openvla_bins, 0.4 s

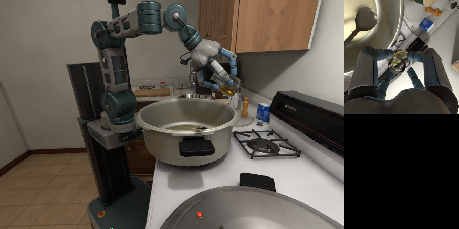R 189 -128 582, 70 64 33, 72 -63 -29, 56, tips 0 -40 157, 31 0 157, 0 35 157, -44 0 157. Camera 1276, -5 -93 -35

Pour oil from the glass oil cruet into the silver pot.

142 122 134 172 156 153 65 128 128 128 128 128 128 128 128 128 128 128 128
